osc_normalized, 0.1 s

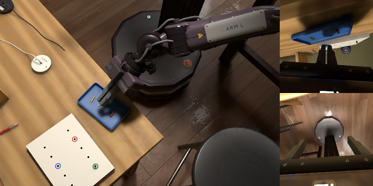R 306 24 310, 0 0 -100, 0 -100 0, 110. L 519 333 49, 80 9 -60, 7 97 24, 4. Camera 631 600 791, -26 -28 -92, -82 57 6

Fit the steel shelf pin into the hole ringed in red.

[0.000, 0.000, 0.000, 0.000, 0.000, 0.000, -1.00, 0.044, 0.017, 0.023, 0.204, 0.039, -0.122, 1.00]
